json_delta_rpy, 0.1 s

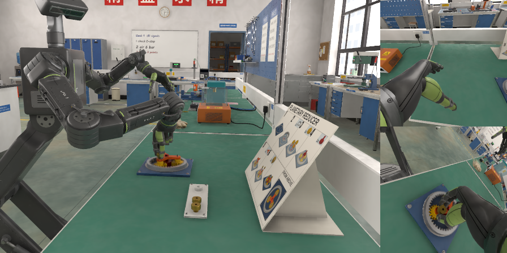R 421 -202 67, 0 0 -100, -23 97 0, 23, tips 15 28 125, 24 66 125, 7 65 126, -10 40 65, -21 39 59. L 438 272 253, 12 -53 -84, -98 -22 -1, 96, tips 15 12 123, 21 -106 124, 4 -106 125, -13 -107 122, -28 -104 102. Base. Camera 399 -1332 399, 11 97 -20, 99 -11 2

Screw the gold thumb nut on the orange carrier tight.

{"right": {"position": {"x": 0.0, "y": -0.5, "z": 0.1}, "rotation": {"roll": 0.1, "pitch": 0.3, "yaw": 6.8}, "grip": 0.17, "thumb": {"thumb_x": 0.1, "thumb_y": 3.3, "thumb_z": 0.0}, "index": {"index_x": 0.0, "index_y": -3.5, "index_z": 0.1}, "middle": {"middle_x": 0.0, "middle_y": 2.2, "middle_z": -0.8}}, "left": {"position": {"x": 0.2, "y": 0.4, "z": -0.1}}}
